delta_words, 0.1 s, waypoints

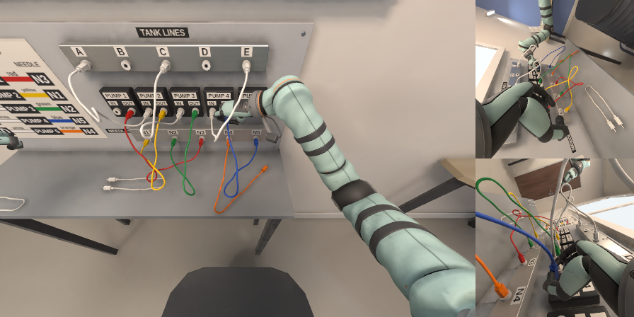R -35 294 394, -30 81 50, -94 -35 -1, 4, tips 15 27 91, 15 49 92, 6 38 52. L -441 221 208, -12 88 46, -97 0 -26, 12, tips 15 -22 91, 15 -57 92, 5 -36 62. Base. Head 0 43. Camera 1368, 0 77 64, 100 0 0

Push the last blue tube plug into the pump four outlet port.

R right 1 tipaway 0 close 4t501513493i503488493m500500501 L right 0 tipaway 0 open 1t500500500i500499501m499499499 B500501500 E500499
